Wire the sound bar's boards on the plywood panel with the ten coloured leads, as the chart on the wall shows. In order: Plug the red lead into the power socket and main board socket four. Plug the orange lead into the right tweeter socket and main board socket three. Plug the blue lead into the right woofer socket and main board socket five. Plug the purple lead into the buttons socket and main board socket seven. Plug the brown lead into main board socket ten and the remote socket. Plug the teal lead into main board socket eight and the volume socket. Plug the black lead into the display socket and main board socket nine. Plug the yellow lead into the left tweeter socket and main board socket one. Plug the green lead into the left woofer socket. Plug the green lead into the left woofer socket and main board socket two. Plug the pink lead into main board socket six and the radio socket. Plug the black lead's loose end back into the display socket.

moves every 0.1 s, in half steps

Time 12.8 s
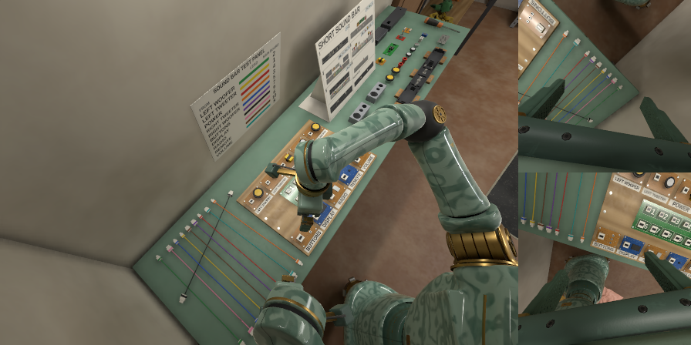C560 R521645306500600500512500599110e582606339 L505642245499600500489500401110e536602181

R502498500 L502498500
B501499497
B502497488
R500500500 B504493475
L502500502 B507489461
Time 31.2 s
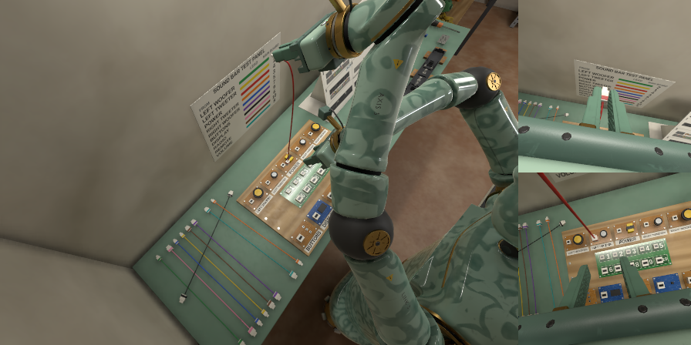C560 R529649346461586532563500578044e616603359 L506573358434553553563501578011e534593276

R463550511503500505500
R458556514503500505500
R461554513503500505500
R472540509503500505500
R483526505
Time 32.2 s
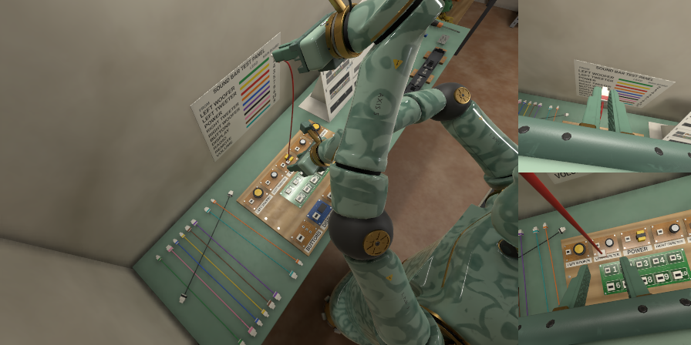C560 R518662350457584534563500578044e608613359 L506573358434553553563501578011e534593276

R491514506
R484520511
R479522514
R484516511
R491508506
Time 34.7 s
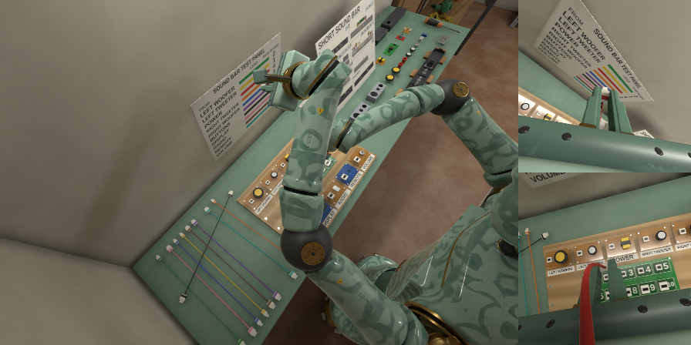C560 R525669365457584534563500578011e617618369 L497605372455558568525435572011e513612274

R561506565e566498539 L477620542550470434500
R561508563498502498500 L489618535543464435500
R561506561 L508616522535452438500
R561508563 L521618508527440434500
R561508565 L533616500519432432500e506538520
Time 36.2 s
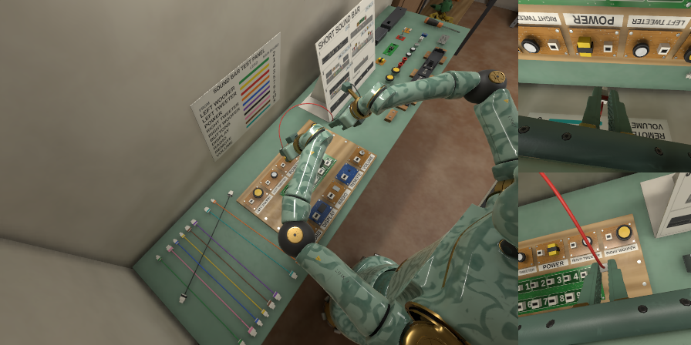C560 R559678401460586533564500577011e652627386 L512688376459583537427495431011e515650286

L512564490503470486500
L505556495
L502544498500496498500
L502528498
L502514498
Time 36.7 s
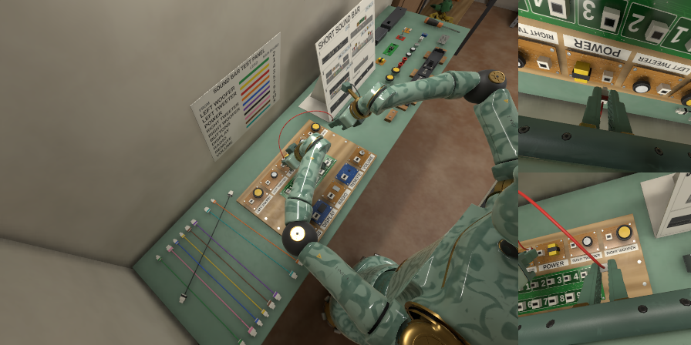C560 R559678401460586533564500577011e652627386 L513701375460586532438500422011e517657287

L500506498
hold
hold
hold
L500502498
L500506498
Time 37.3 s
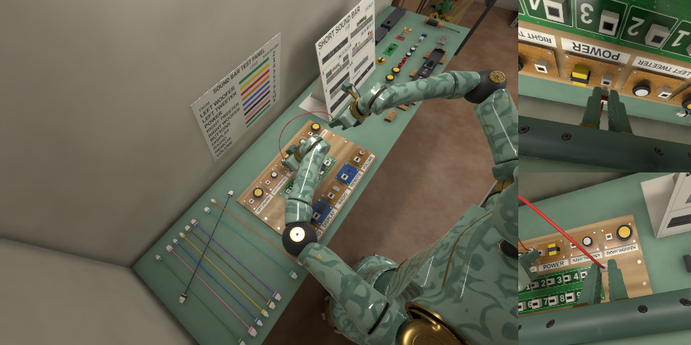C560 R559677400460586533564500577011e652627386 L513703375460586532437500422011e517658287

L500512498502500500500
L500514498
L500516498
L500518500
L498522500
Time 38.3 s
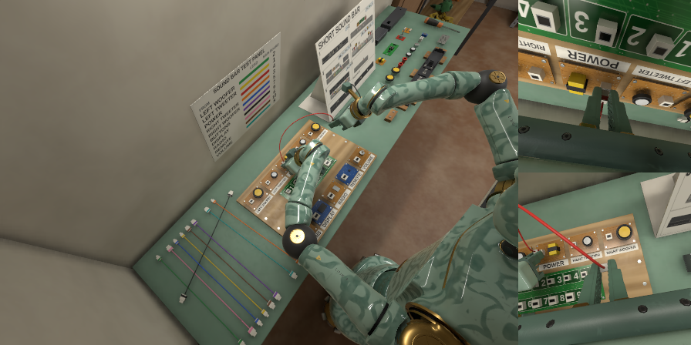C560 R559678400460586533564500577011e652627386 L513707375459585533438501422011e517661287

hold
hold
L502500500500500500515
hold
hold
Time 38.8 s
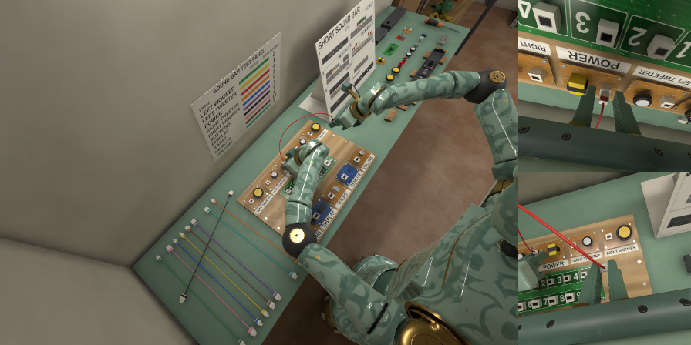C560 R559677401460586533564500577011e652627386 L513707375460585533438501422026e517661287

hold
L500496498
L503488494
L508478491
L517460485e488474498
L522442482
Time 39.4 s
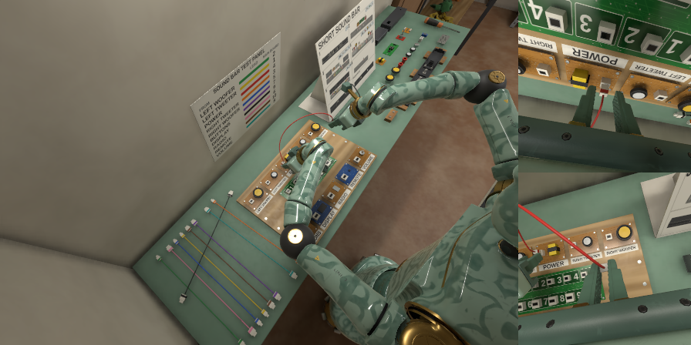C560 R559678401460586533564500577011e652627386 L516701373459585533437501422026e516658286

L520422483498500500500
L513412484498506502503
R500500498 L497418483491524506500
R497502493 L480434480486542511500
R483512480 L462454476478564518500
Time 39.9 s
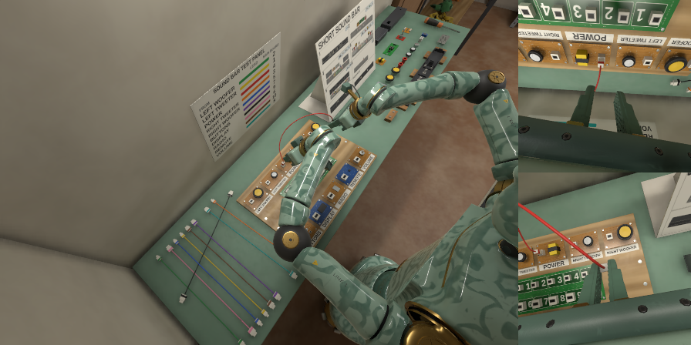C560 R558678400460586533564500577011e652627386 L515682368462585535422491438029e512648283

R470524464 L450470474473580523500
R456538444 L444478473471588525500
R446548430 L444480473470592527500
R445556428 L444478473470592527500
R448560433e430516482 L445478471470592529500
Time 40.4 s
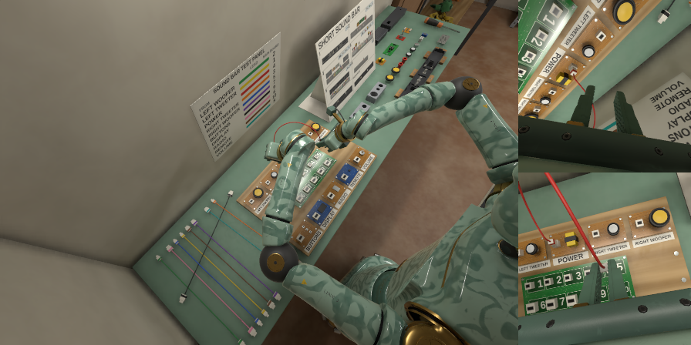C560 R545690384461586533564499577011e638630383 L500676361472588539409463517029e503648272

R459560447 L444478473470592529500
R471556462 L441482470468594530500
R482546476 L437496467468588537500
R491534486 L431512466471582545500
R497520493 L422532460475576556500
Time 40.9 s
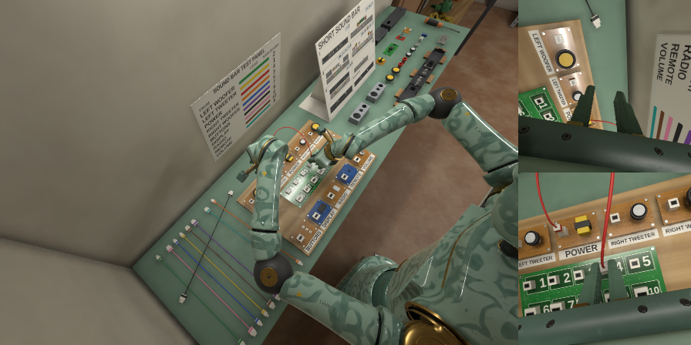C560 R539703377460586533564499577011e627636380 L483675353471589535465456583029e500649266

R499510496 L415546457477572563500
L411556454479570567500
L413558456481570568500
L420558460483562564500
L428556463485550558500
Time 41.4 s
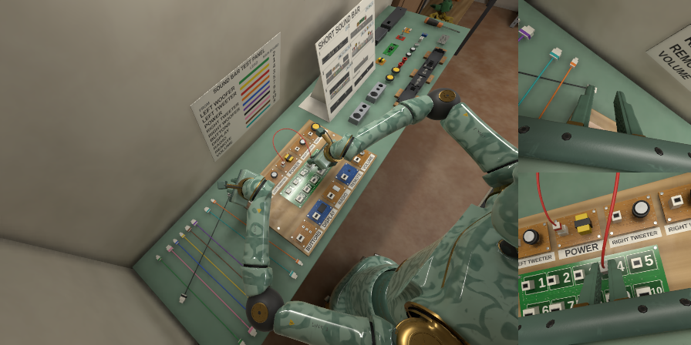C560 R539703377460586533564500577011e627637380 L461690342446571545540475588029e494661248

L439558468488534549500
L450558474493522537500
L458556477494512531500
L461552478497508528500
L472540484498506522500
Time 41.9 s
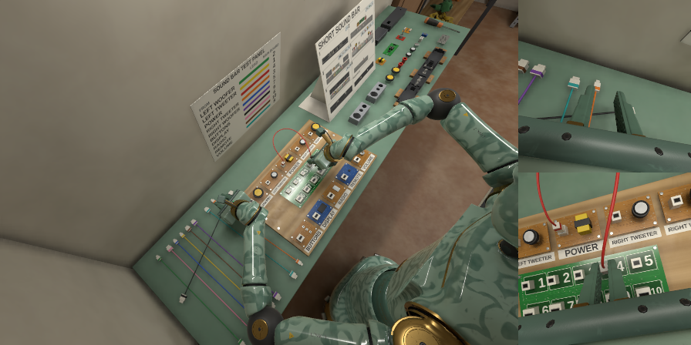C560 R539703377460586533564500577011e627637380 L449705336434556550558497581029e495668237

R500500498 L482526488499504514500
L493510495
L498502498500500502500
hold
hold
R502502498500500502500 L495502505500498500488
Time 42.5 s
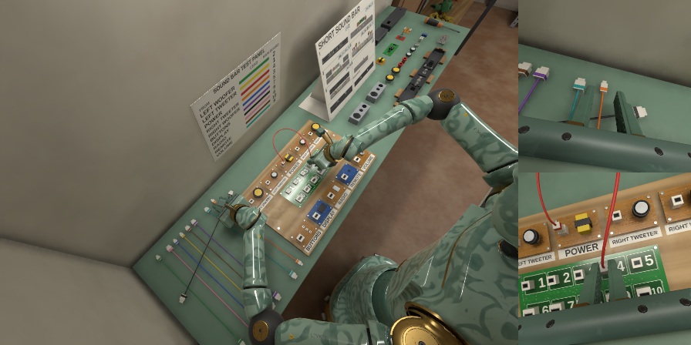C560 R539704376460586533564500577011e627637380 L447708335432553550559500580029e495670236

R502506498502500502500 L490506510
R502512498502500502500 L483512515
R502516498504498503500 L478516516502498500500
R502516498 L481518513
R500516500 L488516510
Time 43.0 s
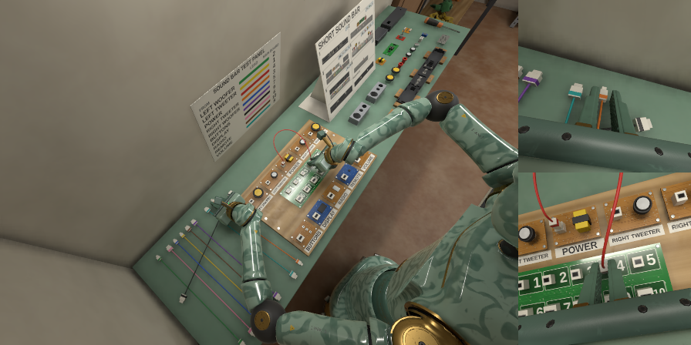C560 R539707376458584534563500578011e627639381 L442711339431553549558500581017e496672241

R500520500 L493514507
R498524502 L493512505
L495508503
L498504502500500500483
R500508500
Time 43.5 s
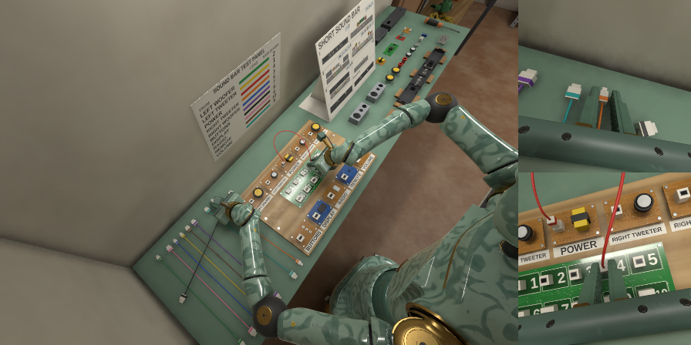C560 R539708376458584535563500578011e627640381 L441714340431553550558500581012e497673243

R502502500
R502500500
hold
hold
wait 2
R500500500498500500515
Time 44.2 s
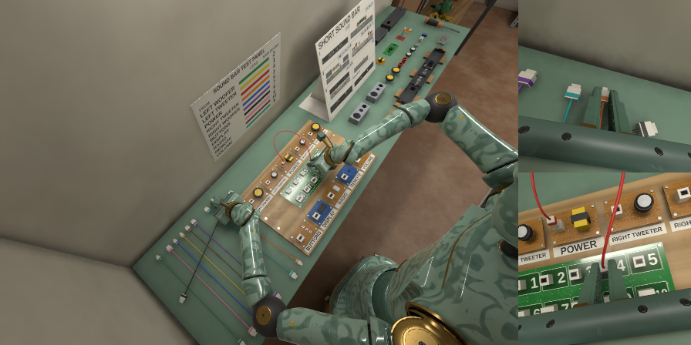C560 R539708376458584534563500578011e627640381 L441714340431552550558499581011e497673243

hold
hold
R500498498
R503492496 L500496498
R507484493 L502488498
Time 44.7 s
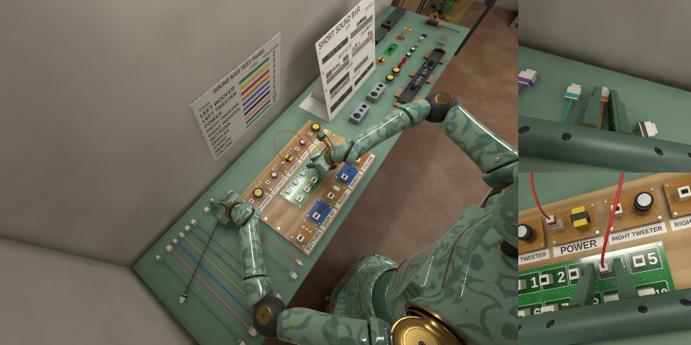C560 R540708376458584534563500578026e627640381 L441714340431553550558500581011e497673243

R514466489 L505466495
R524446482 L510438492500502500500
R524426480 L517412487500504500500
R520410483e517436495 L522394480500506500500e480450466
R514398489 L527382479500506500500e483444464
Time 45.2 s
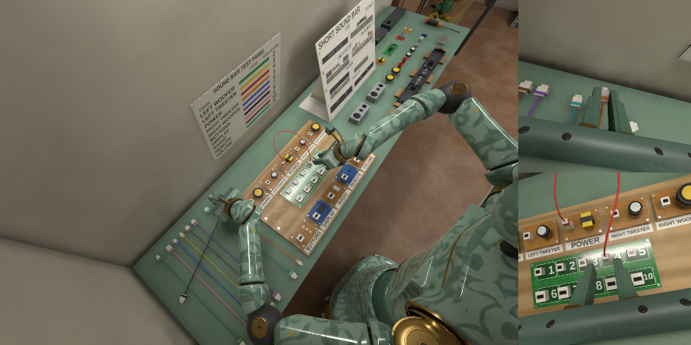C560 R544693372458584534563500578026e632630381 L444696337432553551560500580011e494665237

R509390494 L528374481500506500500
R505386497 L530368483
R502386498 L529366487
R496390491 L529362489
R488406477500500498500 L527362489
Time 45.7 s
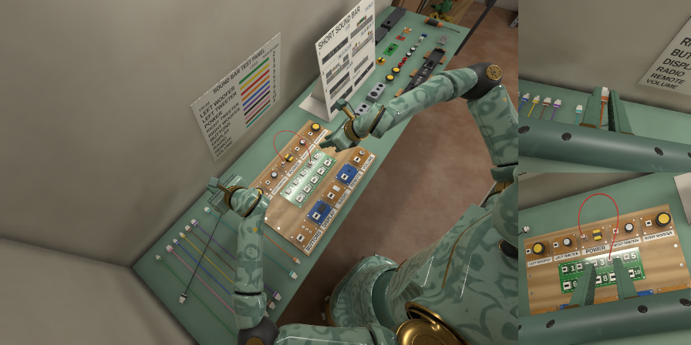C560 R545664371458584534563501578026e636613377 L452663333433552553562500578011e491652233

R476424457500500498518 L527360487
R464446434498500498500 L526364483
R456460422496500497500 L526378481
R453466417496500497500 L524398480e504446509
R459472427498498498500 L522428484e504458501
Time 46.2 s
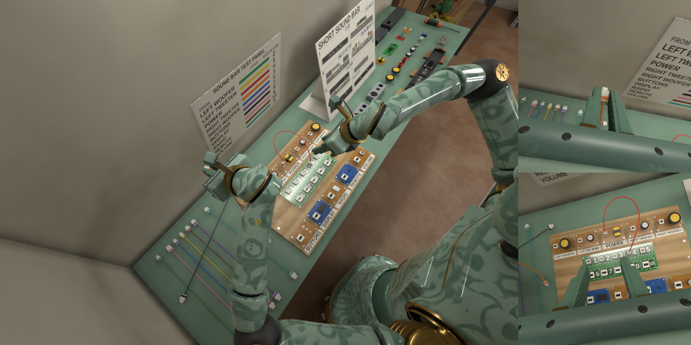C560 R536649355460586532563500578044e624603365 L459630328433553553562500578011e491637236

R467478440498498498500 L520454483
R477484461 L522472484
R489490482 L522480484
R499496496 L522482484
L519484485
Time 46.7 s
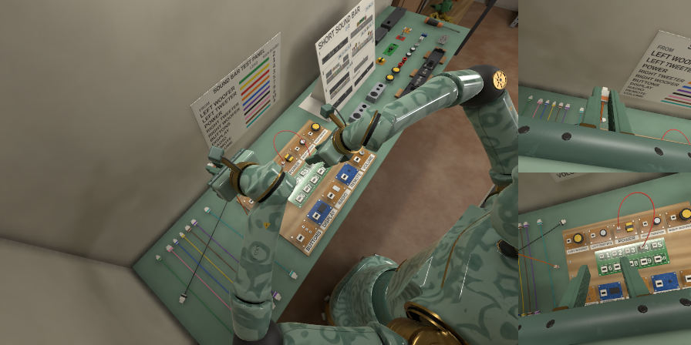C560 R530646346461587531562500578044e617601358 L464622324433552553562500578011e492632234

L520482483
L520480483
L519466487
L517448495
L524426511
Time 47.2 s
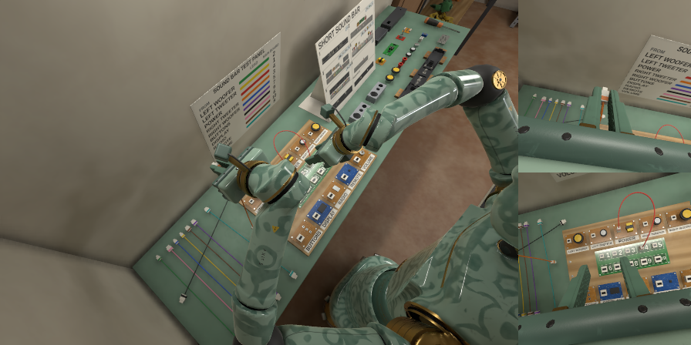C560 R530646346461587531562500578044e617601359 L468615321433553553562500578011e493628234

L533404527
L544390543500500500500
L553386551
L556390556
L558394556
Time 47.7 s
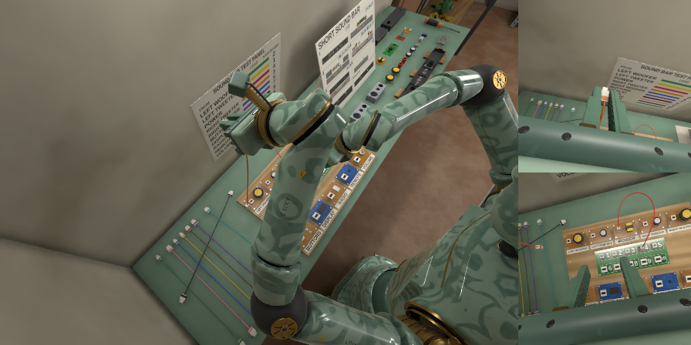C560 R530646346461587531562500578044e617601359 L480588332434554553562500578011e504608252

L560412559
L562438559
L558464558
L556482556
L555492554
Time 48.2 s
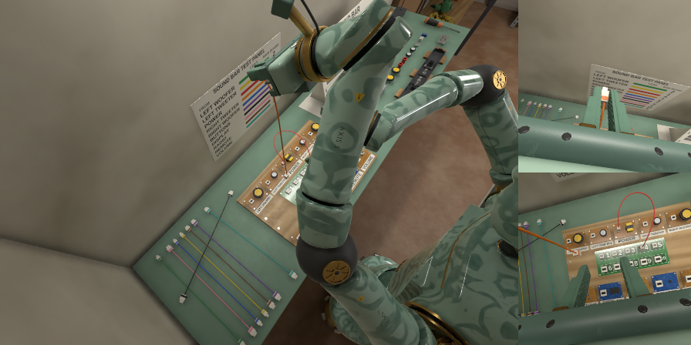C560 R530646346461587531562500578044e617601359 L495573347434553553562500578011e522596269

L553496551
L544496543
L533496531
L517496516
L507498504
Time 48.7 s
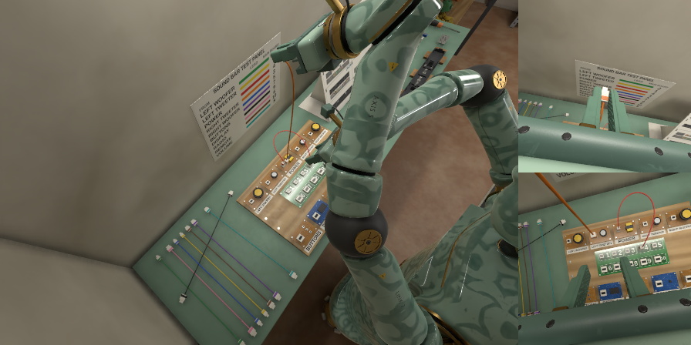C560 R531646346461587531562500578044e617601359 L505573357434553553562500578011e533594277

hold
hold
hold
hold
hold
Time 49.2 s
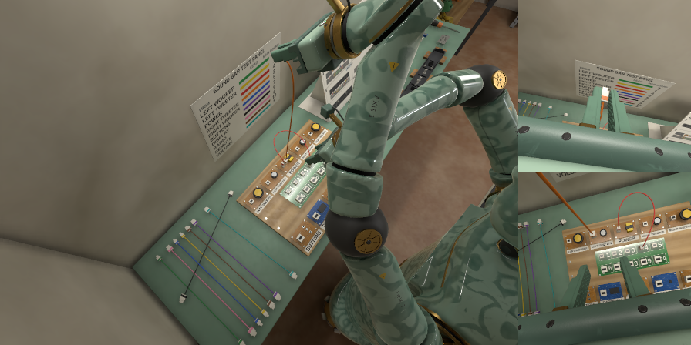C560 R530646346461587531562500578044e618601359 L505573357434553553562500578011e533594277

hold
hold
hold
hold
hold
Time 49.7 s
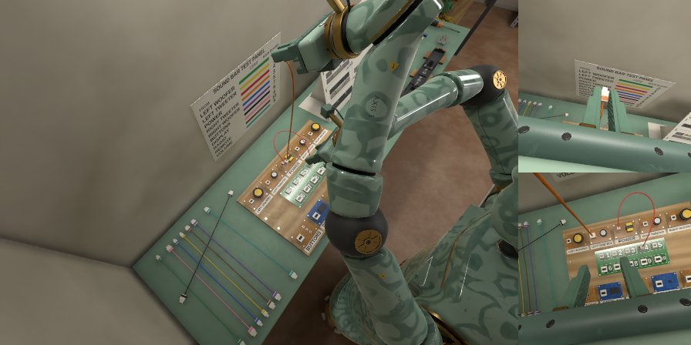C560 R530646346461587531562500578044e618601359 L505573357434553553562500578011e533594277

hold
hold
hold
hold
hold
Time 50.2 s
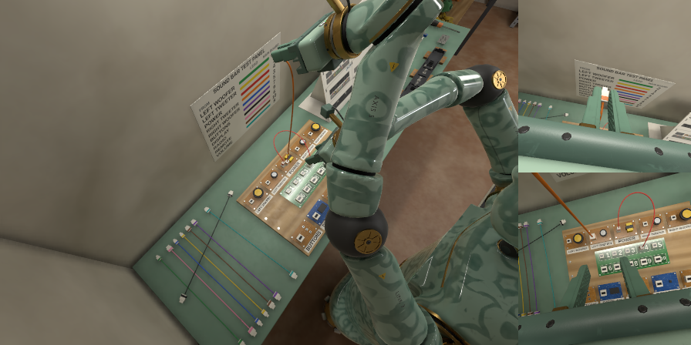C560 R530646346461587531562500578044e618601359 L505573357434553553562500578011e533594277

hold
hold
R496506499
R487516502502500502500
R475532505
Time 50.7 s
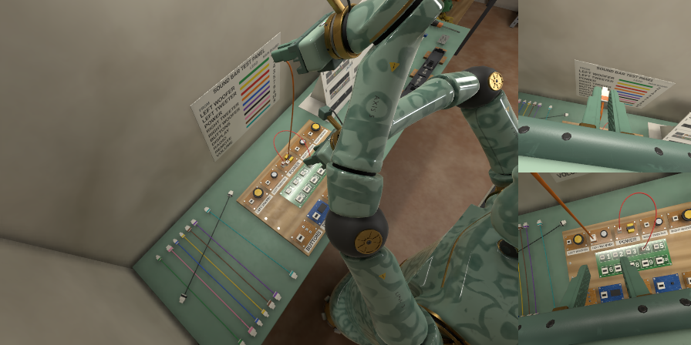C560 R529648346460586532562500578044e617602359 L505573357434553553562500578011e533594277

R464546507503500505500
R458554508503500505500
R460552508503500505500
R468538506503502505500
R481524502
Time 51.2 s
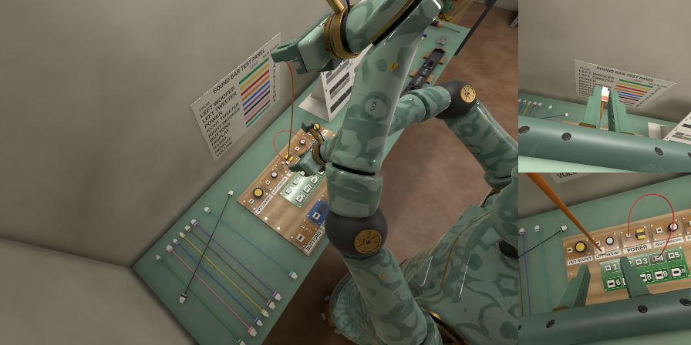C560 R519661348458584534563500578044e609610358 L505573357434553553562500578011e533594277

R492510500502500502500 L502498498
R498502500
hold
hold
R497506504
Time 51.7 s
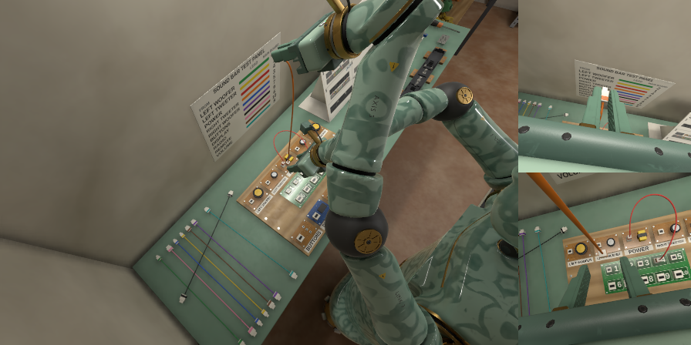C560 R518662349457584534563500578044e608611358 L505573357434553553562500578011e533594277

R491514506
R484520511
R479522514
R483516513
R493508507
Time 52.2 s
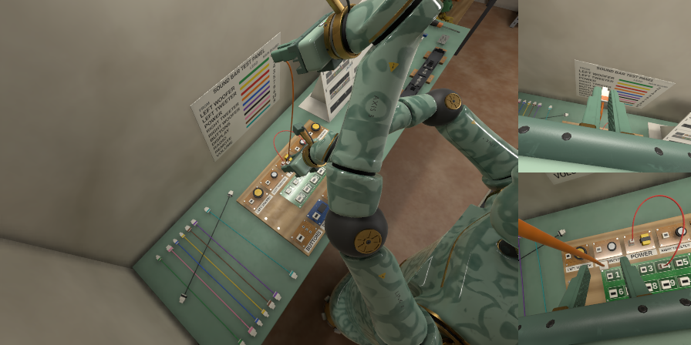C560 R514667352457584534563500578044e605616358 L505573357434553553562500578011e533594277

R498500502
R500498500
hold
R500498500500500500460
R500498498500500500460
R502498498500500500470
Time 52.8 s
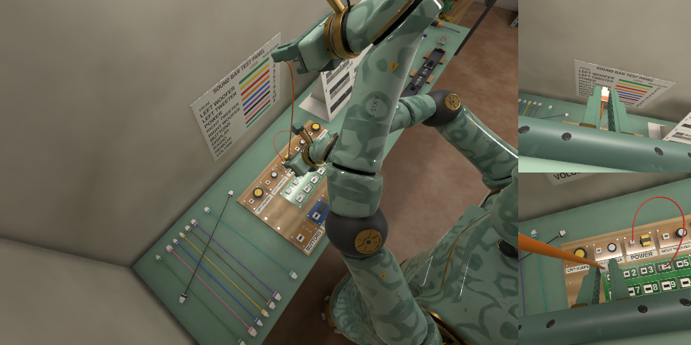C560 R514667352457584534563500578011e605616358 L505573357434553553562500578011e533594277

hold
hold
hold
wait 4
L497512504506500489500
R502500500 L490532508517500477500
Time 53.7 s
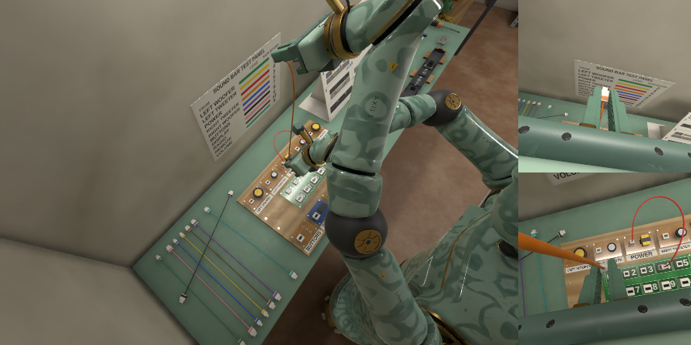C560 R514666352457584534563500578011e605616358 L505573358435554554562497578011e532595277

R509502508 L477562516531498455500e429538476
R517504518 L466586520545496437500
R529506530 L461600523551496426500
R537508538498500498500 L460606525554496423500
R542508545 L462608527554494421500
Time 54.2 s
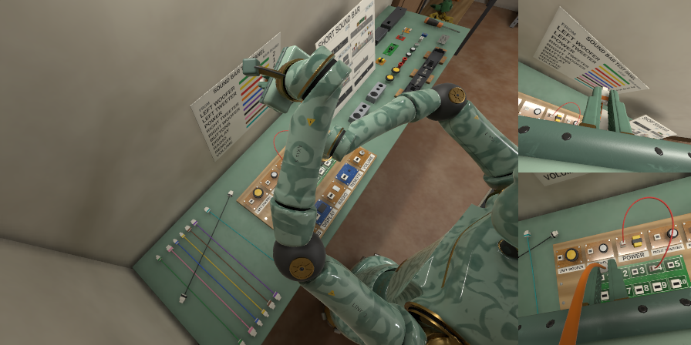C560 R519668358457584534563500578011e610616363 L496595363464556575542438567011e509613269

R542510545 L465606524554492421500
R544510545 L475600513547480426500
R543510543498502498500 L487594504534466429500
R544508543 L505584493517452432500
R544508543 L515580485505442432500
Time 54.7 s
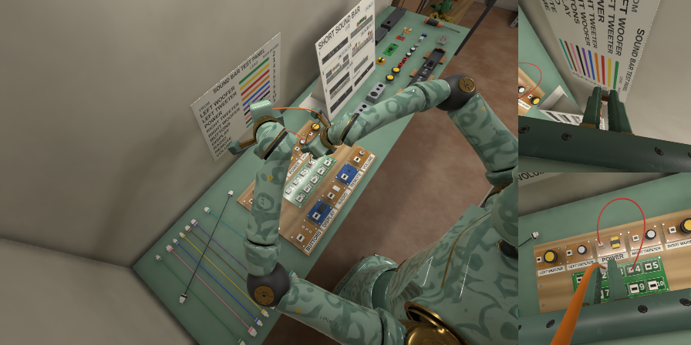C560 R530671370459585533563500578011e622618373 L491621366476543587476411538011e497639260

R544508545500500498500 L520580480499436431500
R542510545 L523582478498432428500
R543512543498500498500e545502521 L523580478498432428500
R541516539e539504518 L523578478497434430500
R535534527e531518518 L525576474498436436500
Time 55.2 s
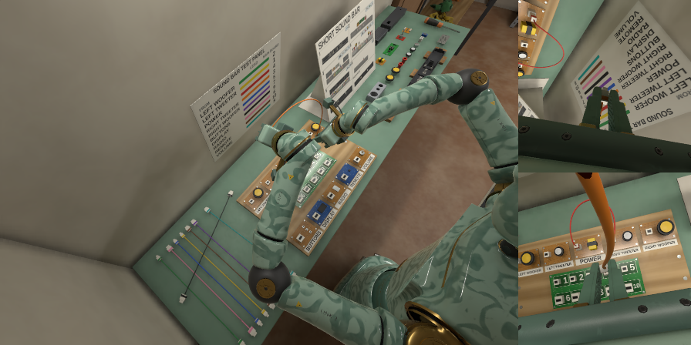C560 R541674381460585533563500578011e633620379 L496642361463564568415447503011e498641262

R528558514e521532518 L530576471499436443500
R513574507 L537576467501436451500
R501580506500502500500 L547576460502436460500
R488574510 L551574457501436465500
R476564518500500500500 L551574457500438469500
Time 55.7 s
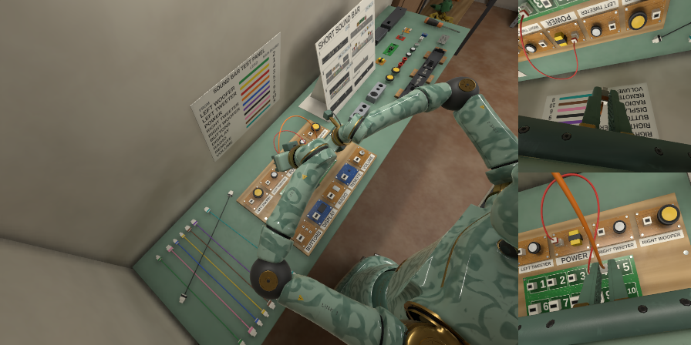C560 R544693384460586533564500577011e634630382 L507663352460578547414486451011e499642264

R469552522 L547568460499444473500
R468542526 L542560463501450476500
R466526526 L531540476502464482500
R466514526 L519524485500480490500
R469506522 L507508493499492496500
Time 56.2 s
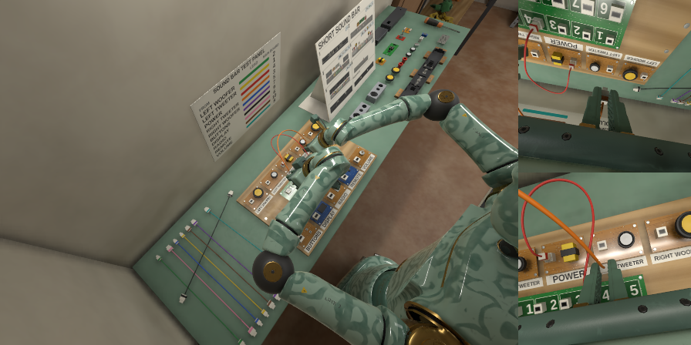C560 R535703391461586533563500577011e626639381 L516677345460586533436500423011e500640266

R471502521
R476502520
R478500518
R483500515
R488498508
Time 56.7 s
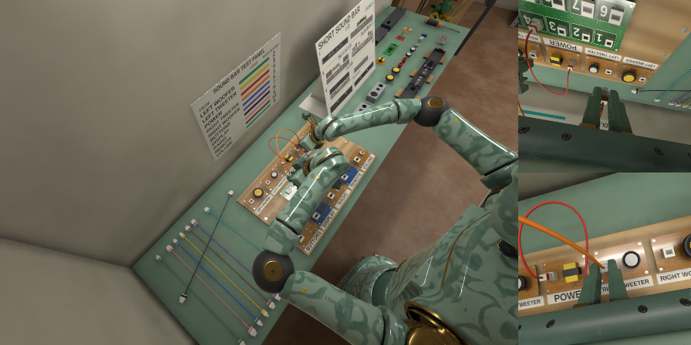C560 R529704396460586533563500577011e621642378 L516677345460586532437500422011e500640266

R495498503
L502500498
hold
hold
R500502500
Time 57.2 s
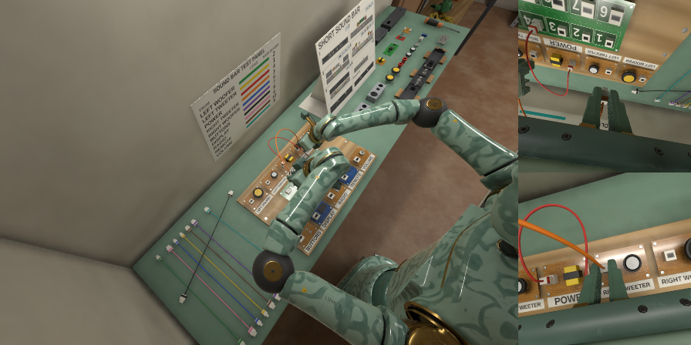C560 R528704397460586533563500577011e620642378 L516677345460586532437500422011e500640266

R500506500
R500512498
R500516498
R500518500
R500518500
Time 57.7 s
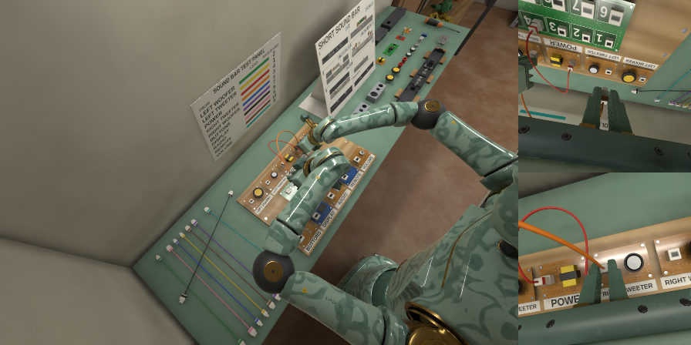C560 R528707397460586533563500577011e620644377 L516677344460586532437500422011e500640266

R500522502
R497528504
R497526504
R500516502
R500508502
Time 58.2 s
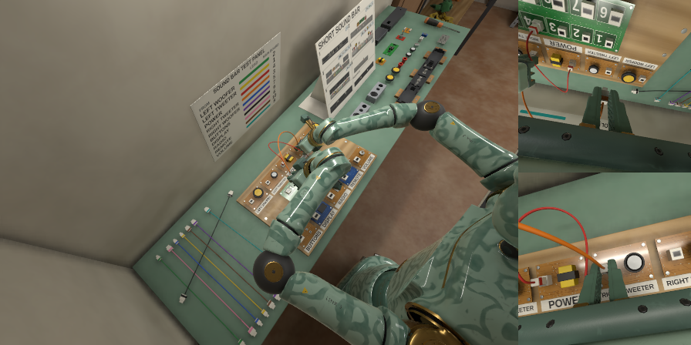C560 R528708397460585533563500577011e620645377 L516677344460586532437500422011e500640266

R500502500
R500500500
hold
hold
R500500500500500500515
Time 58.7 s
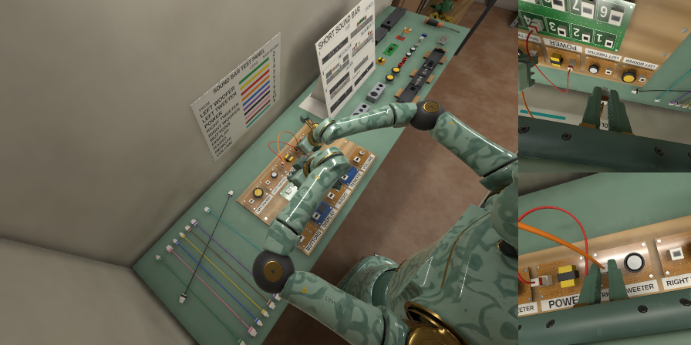C560 R528708397460586533563500577016e620645378 L516677344460586532437500422011e500640266

L500498500
hold
hold
R505494497e500488500
R507484493
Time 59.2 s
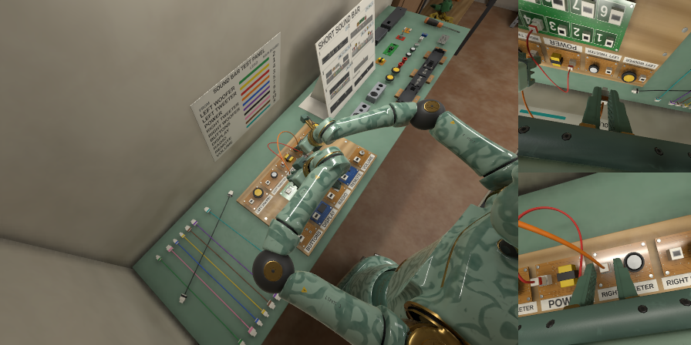C560 R528708397460586533563500577026e620644377 L516677345460586532437500422011e500640266

R514464489
R522444482
R526420483
R525406487
R531400500502500502500 L502500500
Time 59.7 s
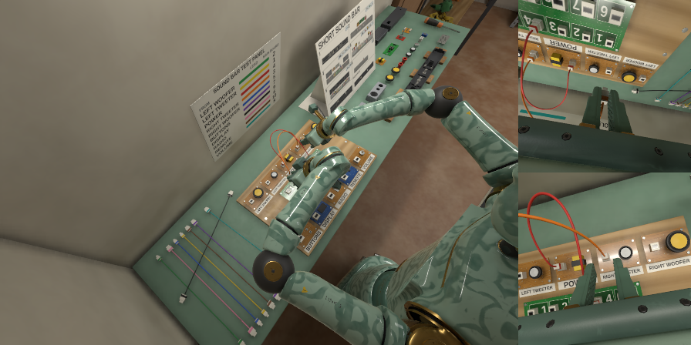C560 R534690393460585533563500577026e626634380 L516677345460586532437500422011e500640266

R544406515503500505500 L506504503
R562414528505500505500 L517516518
R572420539507500507500e584462517 L533534539
R573426543507498507500 L546550556502500500500
R570434540507498507500 L555562564
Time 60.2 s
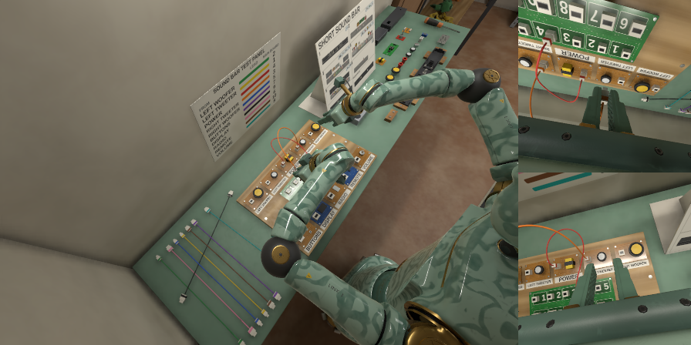C560 R550669402454581537563500578026e645624384 L523685354460586532437500422011e504644274

R555448529505500505500 L551566561
R533468517504500503500 L545566552502500498500
R515484509502500502500 L533560539
L522550525
L514534513
